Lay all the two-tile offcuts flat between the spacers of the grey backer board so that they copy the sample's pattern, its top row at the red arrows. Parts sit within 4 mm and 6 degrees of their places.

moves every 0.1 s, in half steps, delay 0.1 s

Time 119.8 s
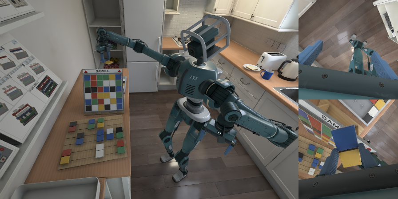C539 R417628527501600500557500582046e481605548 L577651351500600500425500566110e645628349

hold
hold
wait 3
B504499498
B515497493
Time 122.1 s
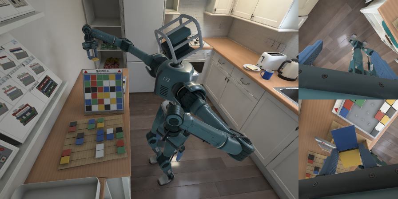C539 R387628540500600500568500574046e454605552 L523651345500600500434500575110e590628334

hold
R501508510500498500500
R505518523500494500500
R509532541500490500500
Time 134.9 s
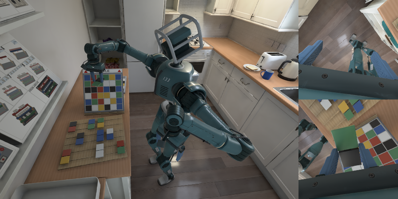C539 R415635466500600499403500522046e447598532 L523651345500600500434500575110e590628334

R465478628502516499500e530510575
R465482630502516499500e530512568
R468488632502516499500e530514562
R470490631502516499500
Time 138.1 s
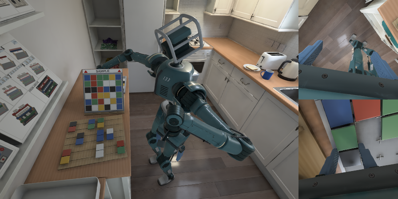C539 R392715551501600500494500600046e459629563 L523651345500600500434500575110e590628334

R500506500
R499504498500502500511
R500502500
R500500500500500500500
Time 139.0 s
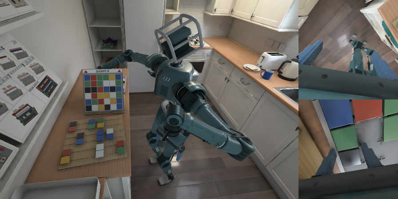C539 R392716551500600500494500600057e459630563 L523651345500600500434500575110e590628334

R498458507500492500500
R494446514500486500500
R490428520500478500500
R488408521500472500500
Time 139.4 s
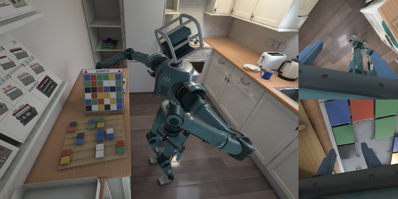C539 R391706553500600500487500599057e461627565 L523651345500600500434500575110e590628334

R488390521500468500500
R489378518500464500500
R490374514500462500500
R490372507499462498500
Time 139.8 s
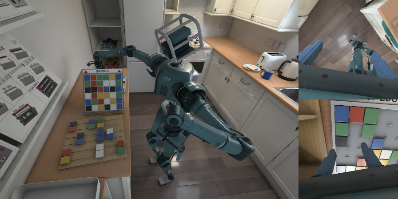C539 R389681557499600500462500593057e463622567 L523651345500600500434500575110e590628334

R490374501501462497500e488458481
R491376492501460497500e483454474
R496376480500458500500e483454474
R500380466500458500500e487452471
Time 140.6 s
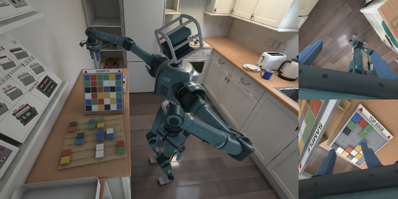C539 R389632543500600500416500555057e459604558 L523651345500600500434500575110e590628334

R524478375500470500500
R525488373499470498500
R525498373499472498500
R526504370498474501500
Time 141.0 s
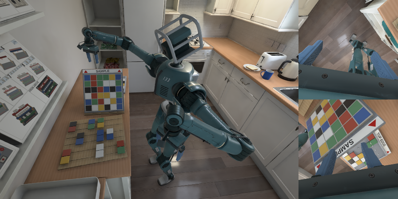C539 R395628516500600501406500534057e455601552 L523651345500600500434500575110e590628334

R529510371498474501500e479486454
R527512374497476499500e479484446
R527518374497476499500
R526526375500476500500
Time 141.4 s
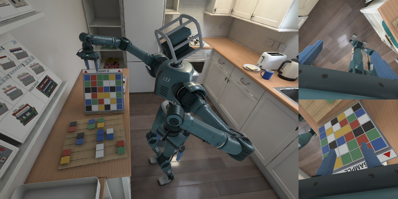C539 R401630489500600500401500516057e451598542 L523651345500600500434500575110e590628334

R524536375500478500500
R522544378497480499500
R520556385497484499500
R517568394498486501500
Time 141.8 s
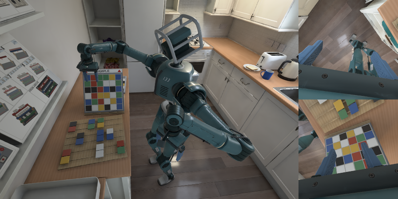C539 R406638462500600500400500499057e445599526 L523651345500600500434500575110e590628334

R516584405498488501500
R517596415498490501500e487532439
R518604423500490500500
R518608429500492500500
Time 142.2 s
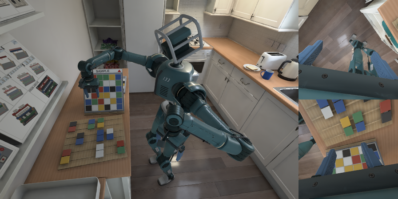C539 R410657442500600500400500491057e442605511 L523651345500600500434500575110e590628334

R518614436498492501500
R517616440498492501500
R516616443498492501500
R516614445498494501500
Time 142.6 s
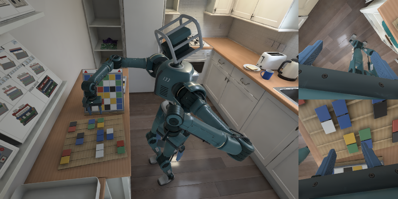C539 R413682428501600500401501484057e441617499 L523651345500600500434500575110e590628334

R514604452500494500500
R512592458
R509576468499496503500
R507558477499496503500
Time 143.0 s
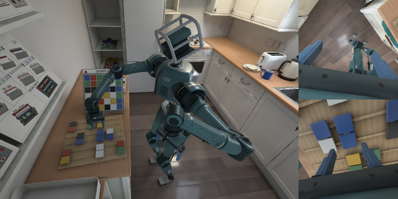C539 R416703418501600501402501481057e443630486 L523651345500600500434500575110e590628334

R505540484
R505524488
R500510494500500500500
R499504498
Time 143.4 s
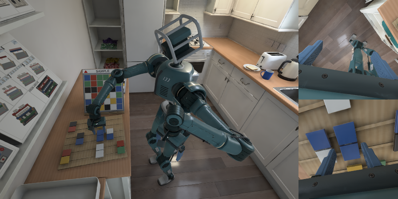C539 R417711414500600500402500479057e446636481 L523651345500600500434500575110e590628334

hold
hold
R499514498
R501528496
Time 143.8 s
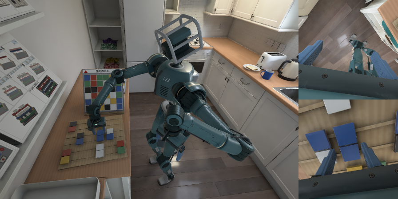C539 R417711414500600500402500479057e446636480 L523651345500600500434500575110e590628334

R501528497
R499516498
hold
hold
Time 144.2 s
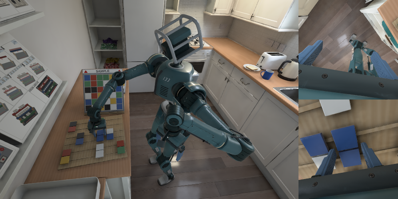C539 R417716414500600500402500479057e448639478 L523651345500600500434500575110e590628334

R500500500500500500481
hold
hold
hold
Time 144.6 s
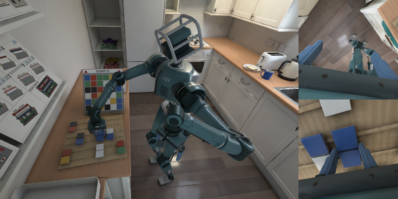C539 R417716414500600500402500479046e448640478 L523651345500600500434500575110e590628334

hold
hold
R500486500
R499472503
R495458512500502500500
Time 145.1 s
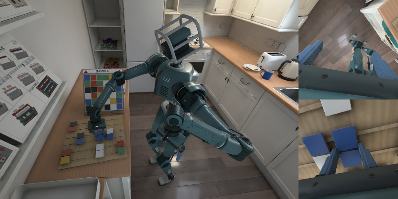C539 R417714414500600500402500479046e448639479 L523651345500600500434500575110e590628334

R493448523500504500500
R487426538500508500500
R485410547500510500500
R481394554500510500500
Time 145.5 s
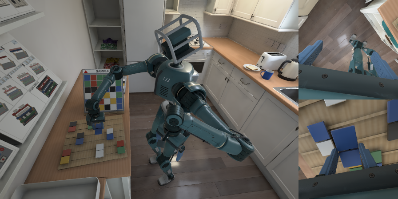C539 R415701420500600500401500483046e444632486 L523651345500600500434500575110e590628334

R481384558500510500500
R481378560499512498500e493430563
R484378562501512497500e499432557
R484378564502512499500e505436555
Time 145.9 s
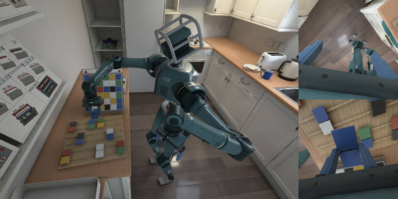C539 R411676433500600499400500491046e440618500 L523651345500600500434500575110e590628334

R485382566502510499500
R484382568502510499500
R484388574500510500500
R487408592500510500500
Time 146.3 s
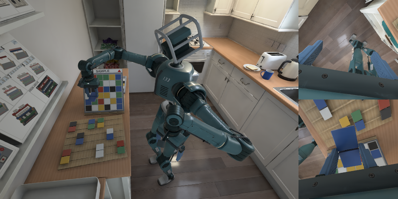C539 R408651447500600500400500499046e442605512 L523651345500600500434500575110e590628334

R489432612502512499500
R486456624502516499500
R483474631502520499500
R481484634502524499500e533502592
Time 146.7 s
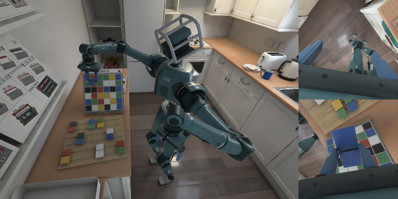C539 R406638471500600500400500510046e446600529 L523651345500600500434500575110e590628334

R484484635500524500500
R486480634500524500500
R488480634502524499500
R489480633502524499500
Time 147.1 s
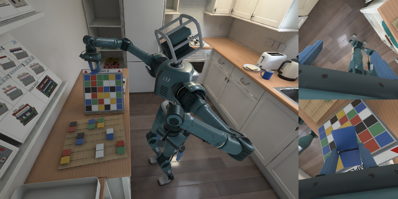C539 R402634500500600499404500527046e453602548 L523651345500600500434500575110e590628334

R491482633502526499500
R492486635502528499500
R492496635502530499500e534510542
R489510631503532501500
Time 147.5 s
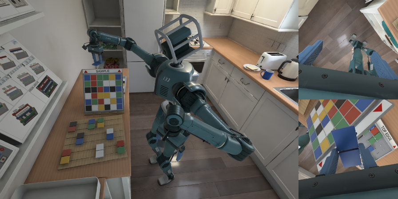C539 R400631529501600500411501546046e460605560 L523651345500600500434500575110e590628334

R488526629503534501500
R490548623502536499500
R492566616500536500500
R500578607501534502500
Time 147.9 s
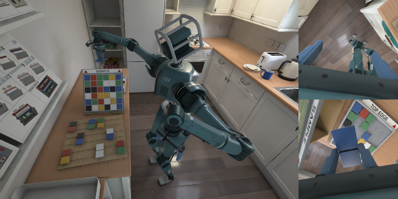C539 R398639556501600500426501567046e466609568 L523651345500600500434500575110e590628334

R511586601503534501500
R525592593503534501500
R538594587502532499500
R545596582500530500500
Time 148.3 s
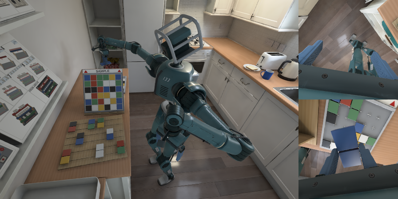C539 R401658577500600500445500584046e473618575 L523651345500600500434500575110e590628334

R548596579501530502500
R551598576501530502500
R551598574500528500500
R550600572500528500500
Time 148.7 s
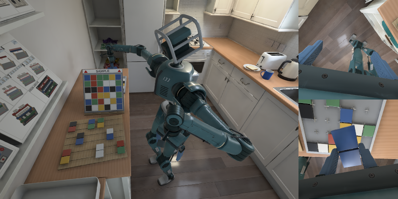C539 R411680594500600500465500594046e484626582 L523651345500600500434500575110e590628334

R547598569502528499500
R545592563502526499500
R538580555501522502500
R530564543501516502500
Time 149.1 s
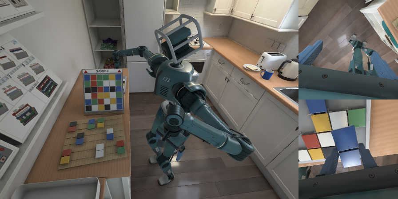C539 R421701609501600500485500599046e489628584 L523651345500600500434500575110e590628334

R521548533500512500500
R513534521500510500500
R509522514
R506510506500502500500
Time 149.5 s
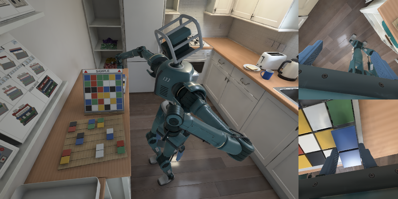C539 R425711615500600500494500600046e488628583 L523651345500600500434500575110e590628334

hold
hold
hold
R497512499
R496524499
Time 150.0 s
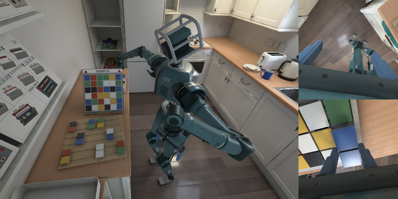C539 R426711616500600500494500600046e487628583 L523651345500600500434500575110e590628334

R496524499
R500516500
R500508500
R500502500500500500511
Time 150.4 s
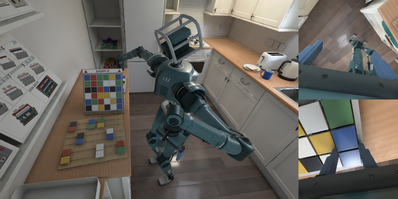C539 R425716615500600500494500600046e484629581 L523651345500600500434500575110e590628334

R500500500
hold
hold
hold
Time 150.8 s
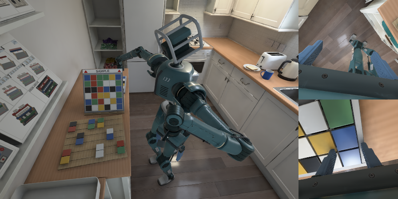C539 R425716615500600500494500600057e483629581 L523651345500600500434500575110e590628334

hold
R500488500
R499474498500502500500
R491460486500504500500
R483452472500508500500
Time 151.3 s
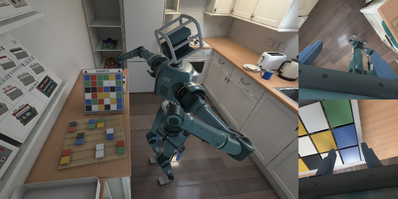C539 R425713615500600500495500600057e485628582 L523651345500600500434500575110e590628334

R476436457500512500500
R470420444500516500500
R463408434500518500500
R458404425500520500500
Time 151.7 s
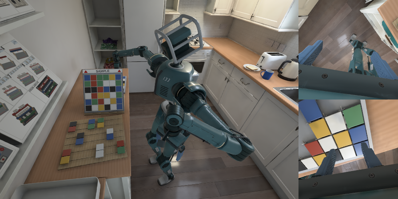C539 R419697605500600500505500600057e490628584 L523651345500600500434500575110e590628334

R453402418500520500500
R452404414500520500500
R452406414499520498500
R452406413499520498500
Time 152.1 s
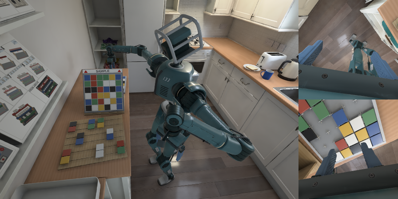C539 R409673585500600500521500598057e483625581 L523651345500600500434500575110e590628334

R453406412500520500500
R456404413500520500500
R462404413499520498500
R467404410498520501500
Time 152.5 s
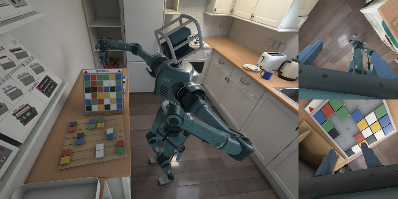C539 R400655569500600500534500594057e474621576 L523651345500600500434500575110e590628334

R477406407498520501500
R483410400500520500500e453454452
R490428388500520500500e462456453
R497452377500518500500e470462457
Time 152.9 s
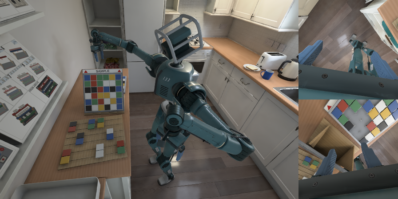C539 R396635548500600500548500588057e463613566 L523651345500600500434500575110e590628334

R503478371500518500500e475466460
R506498366500518500500e477468459
R510514365500518500500e476474457
R512520364497516499500e472482452
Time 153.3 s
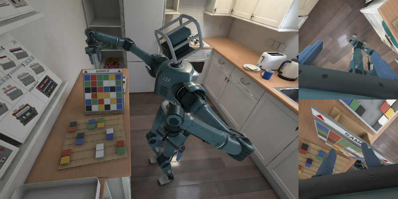C539 R397631520500600501560500580057e457605557 L523651345500600500434500575110e590628334

R514522366497516499500e468488445
R514522366498518501500e466492437
R516518365498518501500e467490429
R518516364500518500500e470488419
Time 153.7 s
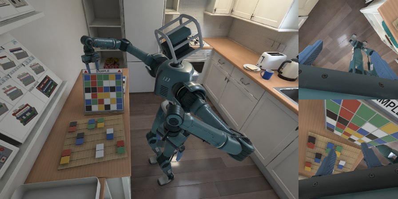C539 R400635491500600500570500572057e451602545 L523651345500600500434500575110e590628334

R518516364500518500500e472490412
R519522366498518501500e476494409
R523538373498520501500
R527558385498520501500
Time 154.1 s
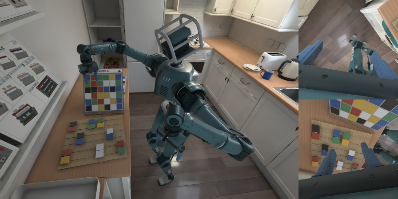C539 R405639462500600500579500562057e445599526 L523651345500600500434500575110e590628334

R527582399498518501500
R524600417500518500500
R522612430500518500500
R519620440498518501500
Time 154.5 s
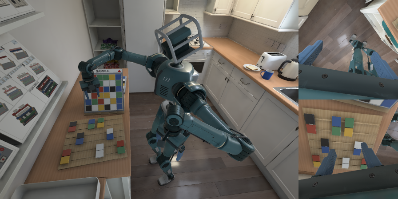C539 R410658442500600501587500550057e442605511 L523651345500600500434500575110e590628334

R507624450498518501500
R495628458500518500500
R475626472500518500500
R453618492498518501500
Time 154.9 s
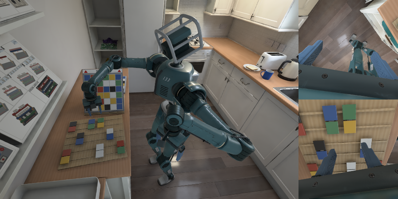C539 R411685431500600501593499537057e440618500 L523651345500600500434500575110e590628334

R443600518498518501500
R442580537500516500500
R450558541500512500500
R461544537501508502500
